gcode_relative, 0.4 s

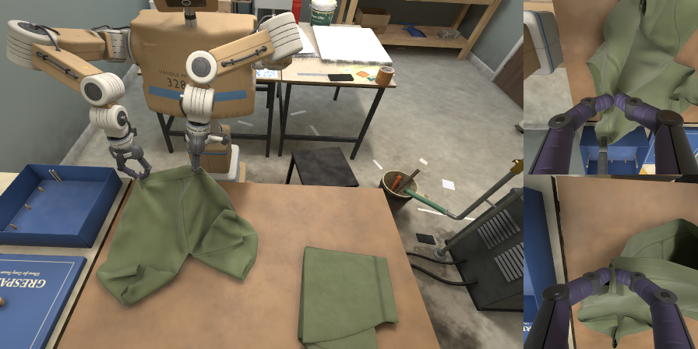R 393 -155 971, 0 0 -100, 0 100 0, 0, tips 0 -7 144, 0 9 143. L 404 47 1043, 1 -17 -99, 100 7 0, 0, tips 0 11 144, 0 -4 142. Base. Camera 936 232 1630, -66 2 -75, -2 100 4

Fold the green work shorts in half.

T1 G91 G1 X-6.3 Y19.0 Z-0.7
T2 G91 G1 X-14.7 Y20.6 Z-8.5 A1.9 B0.2 C0.0 S0.0
